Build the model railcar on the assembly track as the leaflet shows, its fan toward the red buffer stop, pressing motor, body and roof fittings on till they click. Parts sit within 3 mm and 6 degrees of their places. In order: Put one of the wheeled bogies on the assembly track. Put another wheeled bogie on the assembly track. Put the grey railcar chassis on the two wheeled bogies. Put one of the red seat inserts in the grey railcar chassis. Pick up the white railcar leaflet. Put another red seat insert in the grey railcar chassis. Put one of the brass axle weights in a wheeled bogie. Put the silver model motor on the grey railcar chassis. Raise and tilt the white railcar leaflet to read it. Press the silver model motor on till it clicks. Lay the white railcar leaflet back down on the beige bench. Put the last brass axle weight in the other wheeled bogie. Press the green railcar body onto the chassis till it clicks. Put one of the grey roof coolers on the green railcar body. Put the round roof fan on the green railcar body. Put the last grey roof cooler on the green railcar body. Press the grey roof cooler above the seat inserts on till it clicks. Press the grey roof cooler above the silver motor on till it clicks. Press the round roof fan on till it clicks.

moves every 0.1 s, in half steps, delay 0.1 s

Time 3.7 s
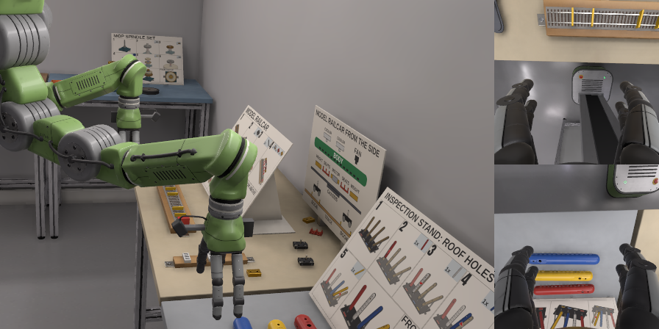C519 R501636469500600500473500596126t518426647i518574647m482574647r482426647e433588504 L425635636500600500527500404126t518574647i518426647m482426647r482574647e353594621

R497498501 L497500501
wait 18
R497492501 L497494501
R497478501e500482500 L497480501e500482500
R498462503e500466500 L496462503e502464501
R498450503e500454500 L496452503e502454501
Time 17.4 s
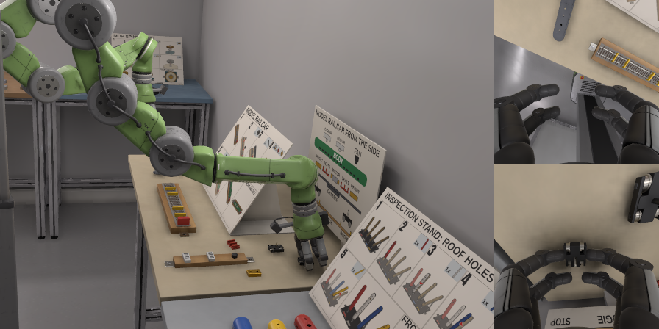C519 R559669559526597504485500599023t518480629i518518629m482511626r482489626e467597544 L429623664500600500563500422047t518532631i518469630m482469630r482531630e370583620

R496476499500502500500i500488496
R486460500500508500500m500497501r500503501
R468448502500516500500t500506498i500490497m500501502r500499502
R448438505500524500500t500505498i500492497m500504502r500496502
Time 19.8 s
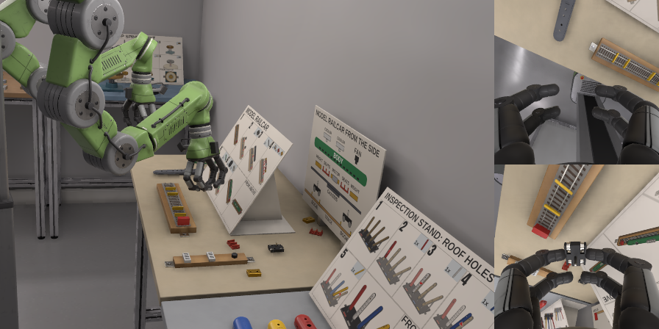C519 R488643602521596484561500579024t518479631i518519631m482513629r482486629e432603551 L429623664500600500563500422047t518532631i518469630m482469630r482531630e370583620

Rt500502499i500497499
hold
Rm500501500 B500502499
Rt500502499r500499500 B500508497
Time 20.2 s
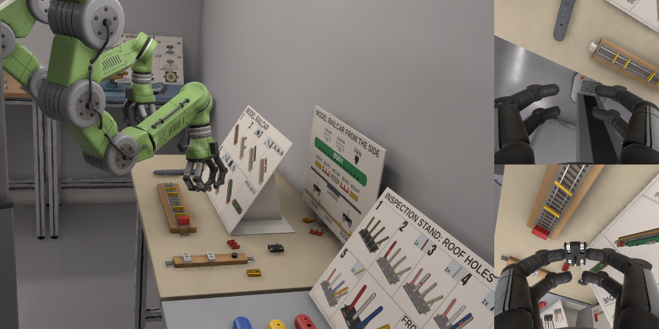C519 R487643602521597484561500580024t518479631i518519631m482515630r482485630e432603551 L429623664500600500563500422047t518532631i518469630m482469630r482531630e370583620

B500517493
B500526490
Rt500503499i500496498m500499500r500501500 B499534486
Rt500504498i500495498m500498499r500502499 B499541483
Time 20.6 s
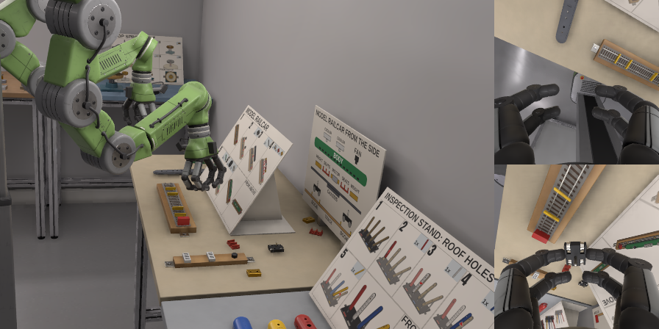C519 R485643606520597484562500578024t518479631i518519631m482515630r482484630e426603558 L427622669499600500561501421047t518532631i518469630m482469630r482531630e366583629

R494498503 B499549480
Rt500503499 B500554478
B499558477
B499561475
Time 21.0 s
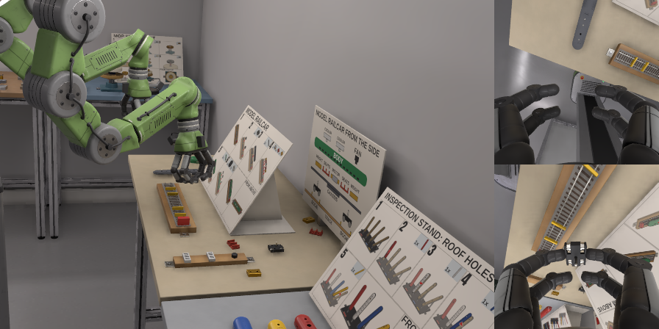C519 R475643618519597483567500574024t518479631i518519631m482514629r482486629e414603574 L422622684500600500556500417047t518532631i518469630m482469630r482531630e359583649

B500563474
Ri500496498m500501500r500499500 B500564474
Rm500501501r500499501 B499563475
Rt500502499 B499561476
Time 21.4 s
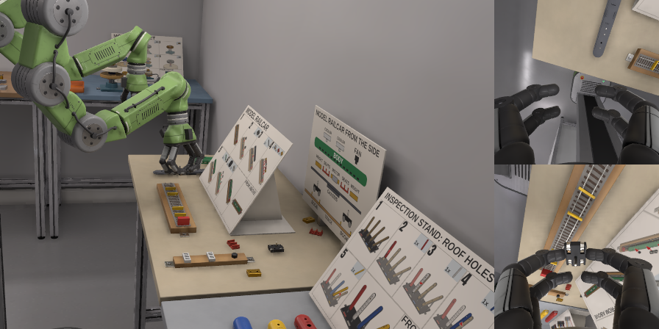C519 R466643634518597481572500569024t518479631i518519631m482514629r482486629e401603594 L417623704500600500550500413047t518532631i518469630m482469630r482531630e351583673

Rm500501501 B500557477
Ri500497499r500499500 B500552479
B499546481
Rm500501500 B499539484
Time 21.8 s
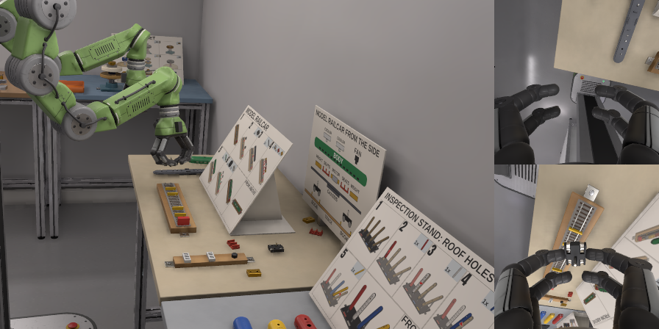C519 R458643649517596480577500564024t518479631i518519631m482515630r482485630e392603612 L414623722500600500544500410047t518532631i518469630m482469630r482531630e347583694

B500532487
Ri500496499m500499500r500501500 B500523490
Rt500503498i500495498m500498499r500502499 B500515494
Rt500504499
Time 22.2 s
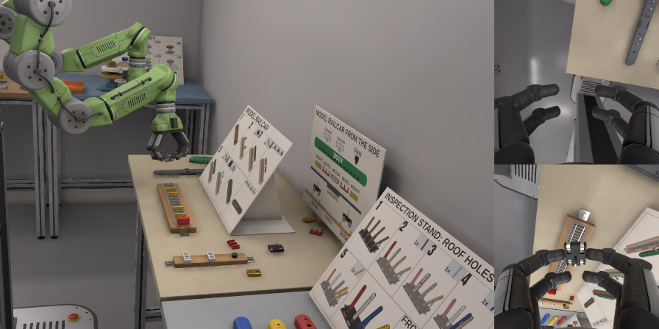C519 R454643656516596479579500562024t518479631i518519631m482515630r482485630e388603621 L413623731500600500541500409047t518532631i518469630m482469630r482531630e345583704

hold
Rt500503499
hold
Rt500502499m500501501r500499501
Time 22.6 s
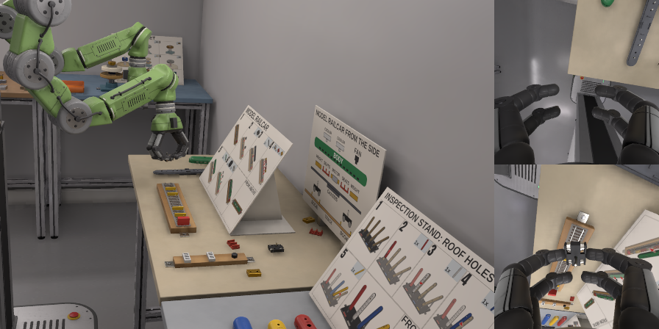C519 R454643656516597480579500561024t518480631i518519631m482514629r482486629e388603621 L413622731500600500541500409047t518532631i518469630m482469630r482531630e345583704

Ri500496499
hold
Rt500502499m500501500r500499500
Ri500497498
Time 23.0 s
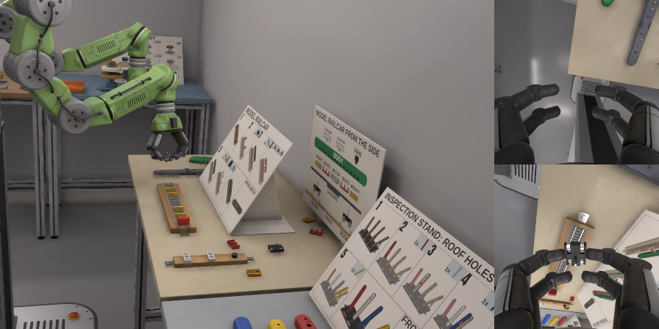C519 R454643657516597479579500562024t518479631i518519631m482515630r482485630e388603621 L413623731500600500541500409047t518532631i518469630m482469630r482531630e345583704

Rm500501500
hold
R499502493500504500500i500497499
R503508483500508500500t500503499i500496499m500499500r500501500
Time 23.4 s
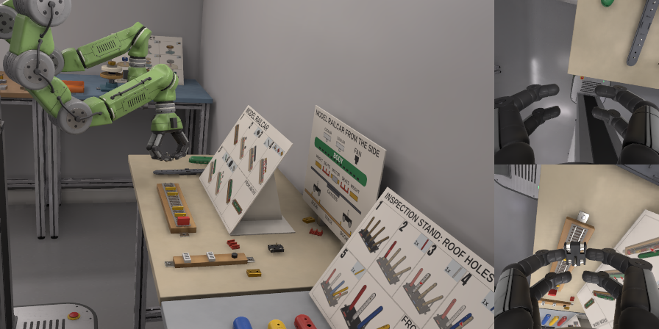C519 R454643656516597479579500561024t518479631i518519631m482515630r482485630e388603621 L413623731500600500541500409047t518532631i518469630m482469630r482531630e345583704

R509516468500516500500i500495498m500498499
R512524454500524500500t500504498r500502499
R515530444500530500500t500503498
R515538435500534500500i500496498m500501500r500499500
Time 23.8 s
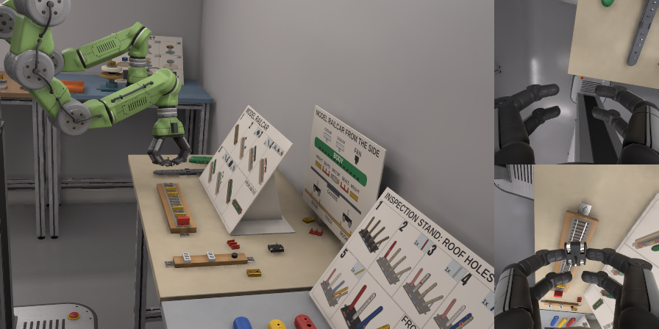C519 R456648649513597477587500550024t518480631i518519631m482514629r482486629e388605619 L413623731500600500541500409047t518532631i518469630m482469630r482531630e345583704

R516538438501534498500t500502499
R513536448501530498500i500496499
R508530465500522500500
R503526483t500503499i500495498m500499500r500501500
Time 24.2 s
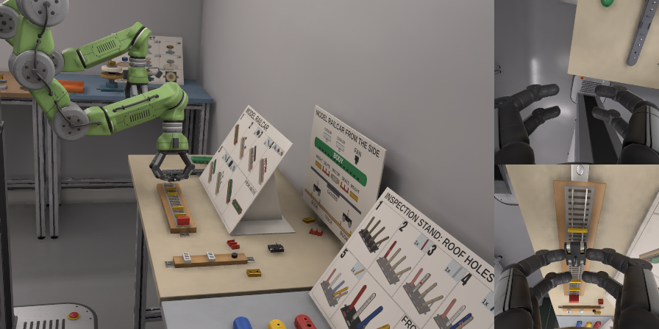C519 R460656637507597476596500529024t518479631i518519631m482515629r482485629e388607617 L413623731500600500541500409047t518532631i518469630m482469630r482531630e345583704

R500516496
R498506499499500497500
hold
Rt500502499i500496498m500501500r500499500
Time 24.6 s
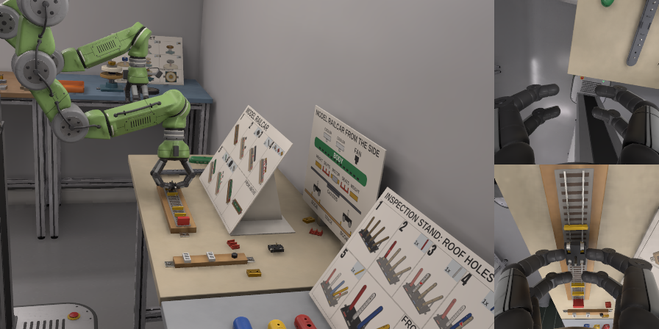C519 R460659636507597475596500526024t518479631i518519631m482514629r482486629e387608617 L413623731500600500541500409047t518532631i518469630m482469630r482531630e345583704

Ri500496499
Ri500497499m500501501r500499501
hold
Ri500496498
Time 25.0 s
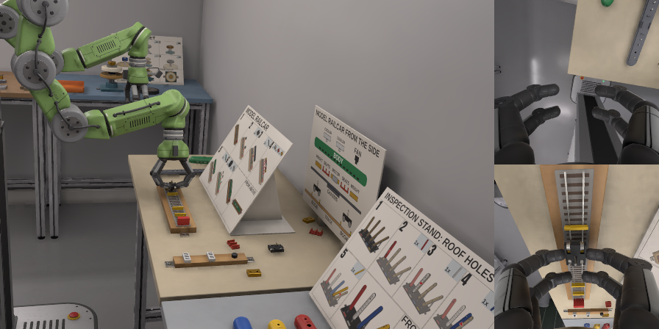C519 R460659636507597475596500526024t518479631i518519631m482515630r482485630e387608617 L413623731500600500541500409047t518532631i518469630m482469630r482531630e345583704

hold
R498504503
R499510511499500502500
R499512511497500501500i500497499
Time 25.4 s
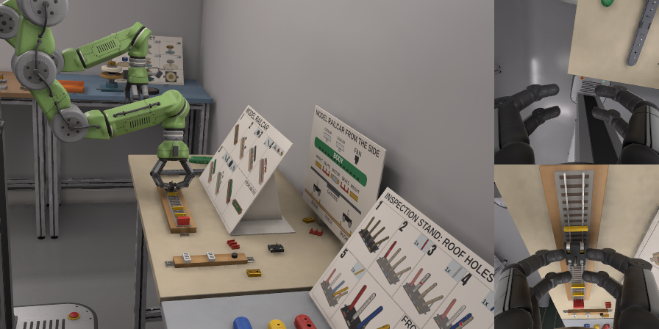C519 R460660637507597475596500526024t518479631i518519631m482515630r482485630e388608617 L413623731500600500541500409047t518532631i518469630m482469630r482531630e345583704

R499512506497500501500
R497510501
hold
hold
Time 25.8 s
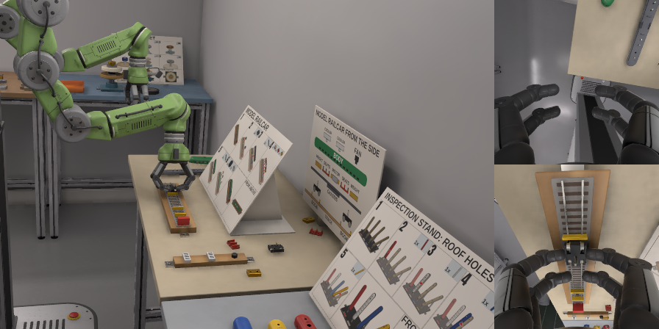C519 R460662638506596473596501526024t518479631i518519631m482515630r482485630e389608618 L413623731500600500541500409047t518532631i518469630m482469630r482531630e345583704

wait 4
R498500499
R498502499501498498500
R497502501
R497504501
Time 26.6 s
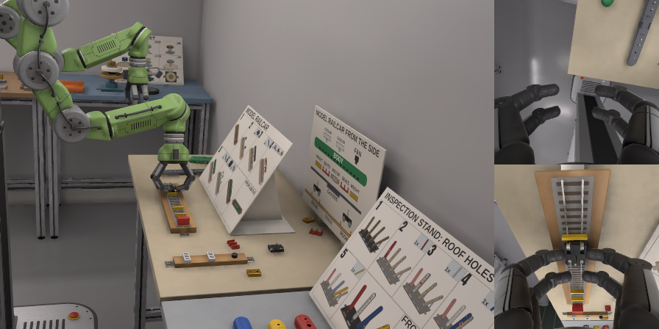C519 R460662638507596474596500527024t518479631i518519631m482515630r482485630e388608617 L413623731500600500541500409047t518532631i518469630m482469630r482531630e345583704

R498504499
R498504499
R498502499
hold
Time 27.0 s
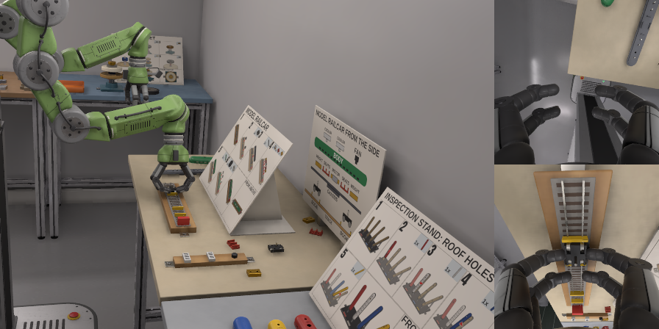C519 R460663638507596474596500527024t518479631i518519631m482515630r482485630e388609617 L413623731500600500541500409047t518532631i518469630m482469630r482531630e345583704

Ri500496498m500499499r500501499
Rt500503499i500495498
hold
Rm500499499r500501499
Ri500494498r500502500
Rt500504499m500499500
Rt500503499i500496498m500499500r500501500
Rt500501500i500499500m500500501r500499500
Rt500499500i500501500m500501500r500498500
Rt500498500i500501500m500502500r500497500
Rt500498500i500502500m500503500r500497500
Rt500497500i500502500m500504500r500497500
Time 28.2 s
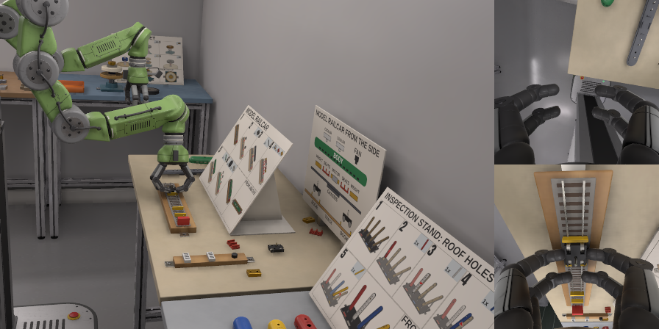C519 R460663638507596474596500527027t518478631i518520631m482515629r482485629e388609617 L413623731500600500541500409047t518532631i518469630m482469630r482531630e345583704

Rt500495500i500505500m500508500r500492500
Rt500495500i500506500m500510501r500490501
hold
Rt500499500m500505501r500495501
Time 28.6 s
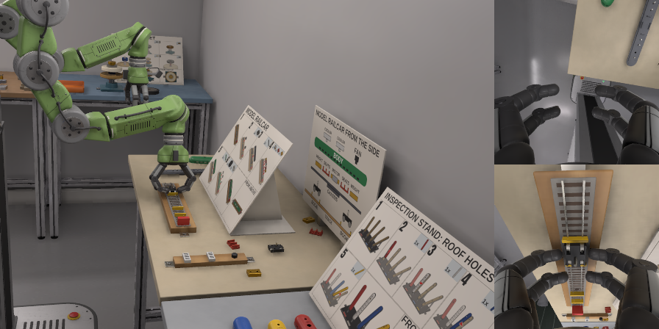C519 R460663638507596474596500527037t518472631i518526631m482524630r482476630e388609617 L413623731500600500541500409047t518532631i518469630m482469630r482531630e345583704

R498496499
R500482496
R505466491498496499500m500501500r500499500
R521458470500482500500
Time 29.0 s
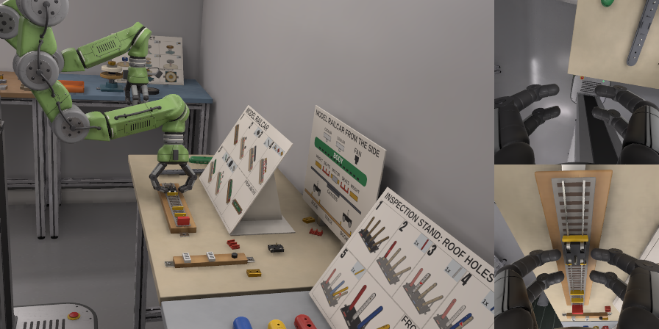C519 R460661638507596474596500528039t518472631i518527631m482527630r482473631e388608617 L413623731500600500541500409047t518532631i518469630m482469630r482531630e345583704

R539460446500468500500
R555472425500458500500
R560486412498454499500
R561494403498450499500
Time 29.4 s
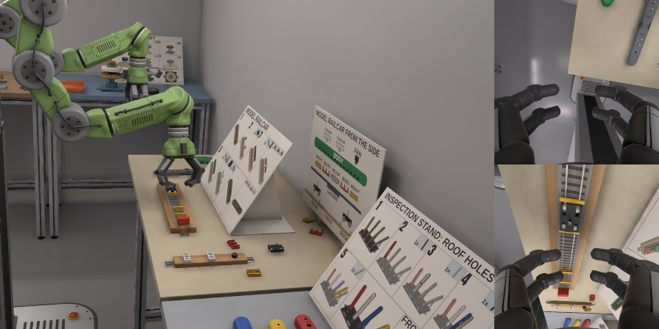C519 R469654626513596477587500550039t518472631i518527631m482527630r482473631e390607615 L413623731500600500541500409047t518532631i518469630m482469630r482531630e345583704

R552496398498448499500
R536498394498450499500
R521498393498450499500
R503498399498454499500
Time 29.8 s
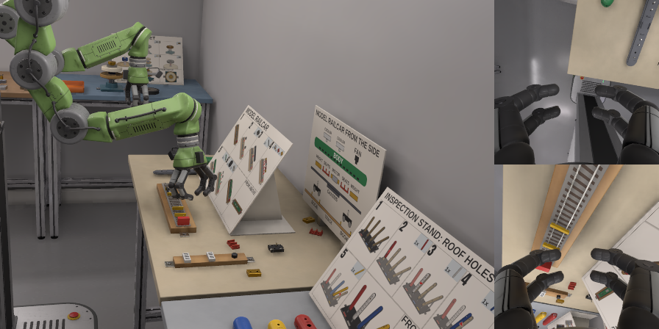C519 R479654604521596483563501578039t518472631i518527631m482527630r482473631e391607610 L413623731500600500541500409047t518532631i518469630m482469630r482531630e345583704

R491498413498462499500
R489500434500474500500
R490498456498482499500
R493498480
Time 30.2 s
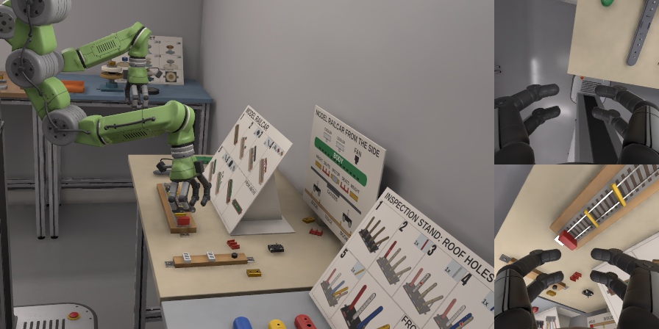C519 R479653588524596489542500591039t518472631i518527631m482527630r482473631e388607607 L413622731500600500541500409047t518532631i518469630m482469630r482531630e345583704

hold
R498500499500500500500
hold
hold
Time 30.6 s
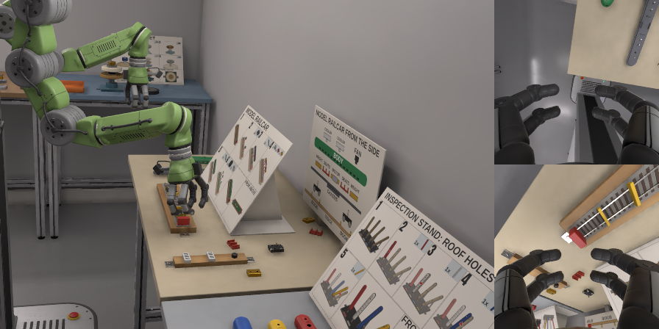C519 R478654586525596489539500592039t518472631i518527631m482527630r482473631e388607607 L413623731500600500541500409047t518532631i518469630m482469630r482531630e345583704

R497498501
B504494500
B510483500
B517471499
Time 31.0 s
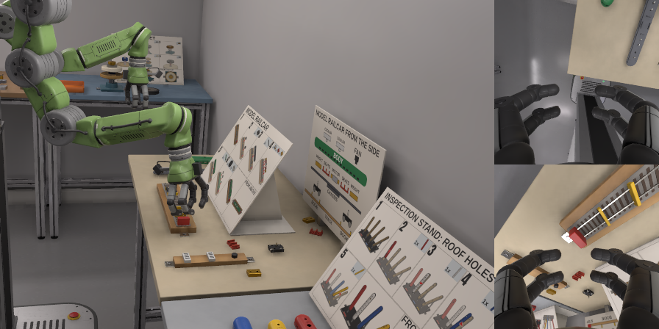C519 R479653586525596488540501592039t518472631i518527631m482527630r482473631e391607605 L414623731500600500541500409047t518532631i518469630m482469630r482531630e347583702

B524460499
B529452499
B532447499
B533445498
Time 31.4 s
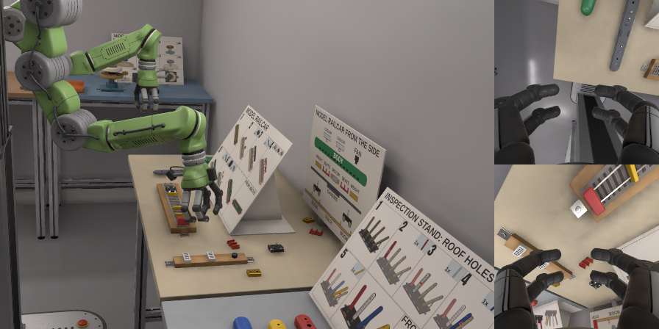C519 R494653571525596489540500592039t518472631i518527631m482527630r482473631e406607590 L429622716500600500541500409047t518532631i518469630m482469630r482531630e363583686

B532447499
B530451499
B526457499
B520466499
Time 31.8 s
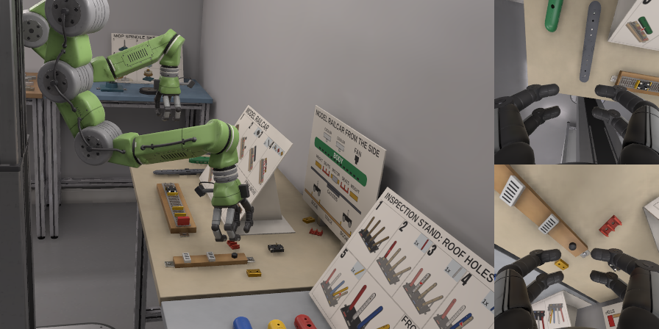C519 R512654553525596489540500592039t518472631i518527631m482527630r482473631e424607573 L449622698499600500540501408047t518532631i518469630m482469630r482531630e381583670

B513478500
B506490500
hold
hold
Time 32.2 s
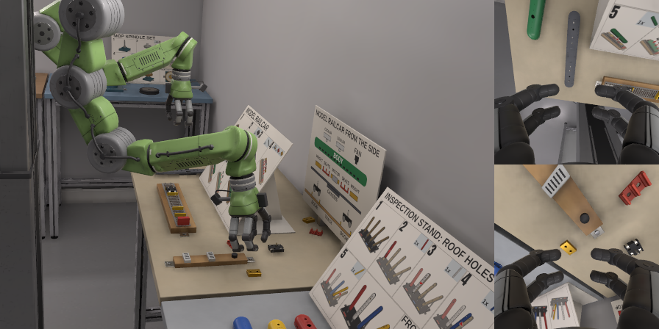C519 R519654546524596489540500592039t518472631i518527631m482527630r482473631e428607568 L456622691499600501540501408047t518532631i518469630m482469630r482531630e386583665

hold
hold
hold
hold
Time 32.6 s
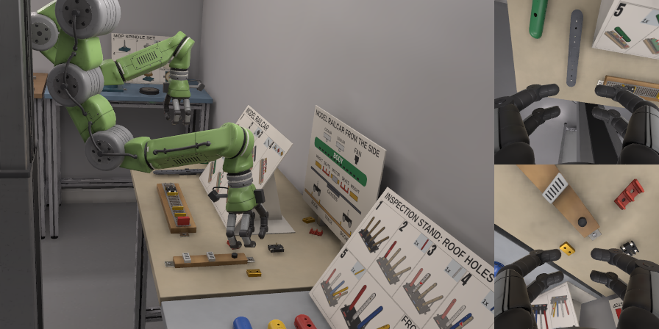C519 R518653547525596488540501592039t518472631i518527631m482527630r482473631e429607568 L454623692500600500540500408047t518532631i518469630m482469630r482531630e386583665

R499500497
hold
hold
hold
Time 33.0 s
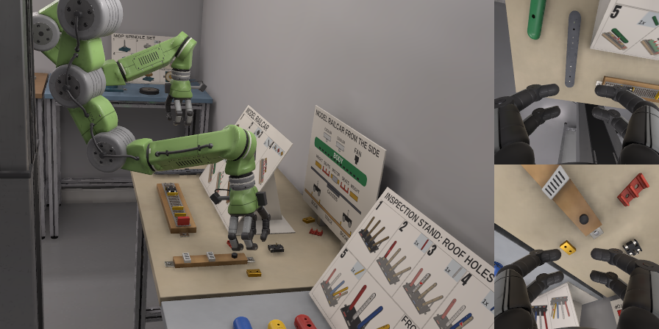C519 R519654547525596489540500592039t518472631i518527631m482527630r482473631e428607568 L455623691500600500540500408047t518532631i518469630m482469630r482531630e386583665

R508500515500490500500
R522504530500480500500
R538508548500466500500
R548510563502454501500
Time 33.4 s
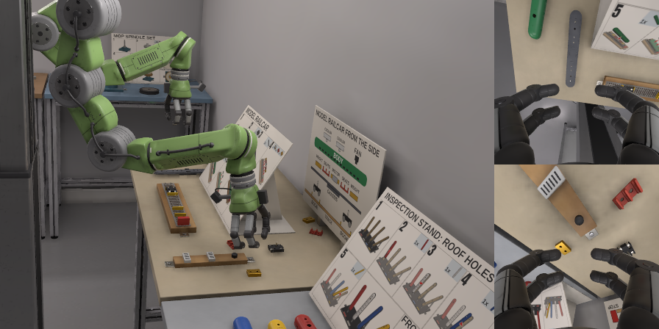C519 R522654551526596491531501595039t518472631i518527631m482527630r482473631e432607568 L455623692500600500540500408047t518532631i518469630m482469630r482531630e386583665

R554514577502446501500
R558514582500442500500
R554514577500446500500
R545514563503454499500
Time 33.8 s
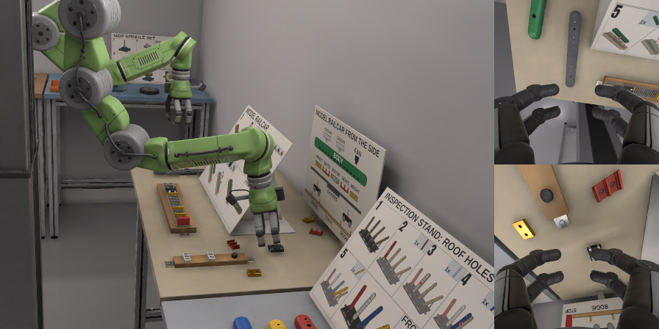C519 R534657567526597501493501600039t518472631i518527631m482527630r482473631e442605570 L455623692500600500540500408047t518532631i518469630m482469630r482531630e386583665

R531516544503468499500
R518518526501480498500
R508510511
hold
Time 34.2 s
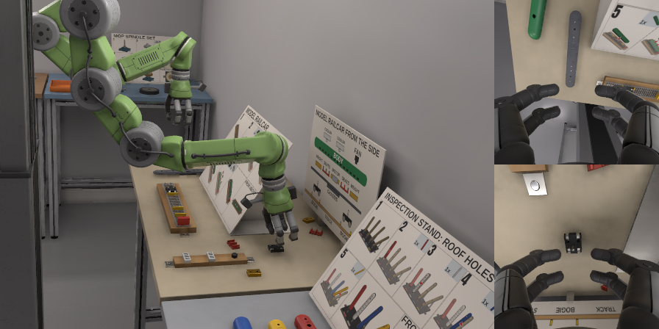C519 R540661575525597507472501596039t518472631i518527631m482527630r482473631e447603571 L455623692500600500540500408047t518532631i518469630m482469630r482531630e386583665

R497498501
hold
hold
hold
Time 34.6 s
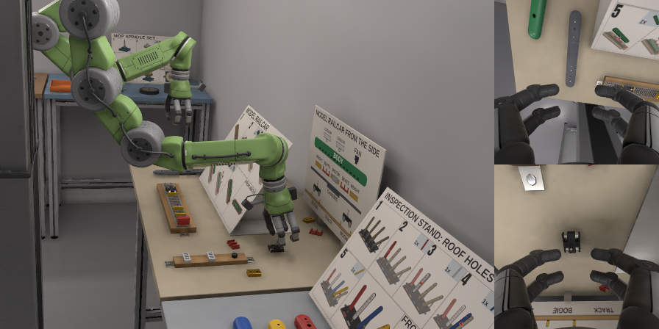C519 R540661576525597507472500596039t518472631i518527631m482527630r482473631e447604571 L455623692500600500540500408047t518532631i518469630m482469630r482531630e386583665

R499508493
R501518489502500501500
R500524491
R500526496
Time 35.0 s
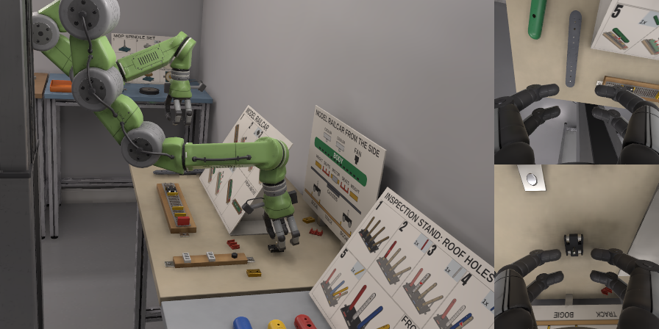C519 R540665574525597508472499596039t518472631i518527631m482527630r482473631e448604570 L455623692500600500540500408047t518532631i518469630m482469630r482531630e386583665

R496526498
R497518501
R497510501
hold
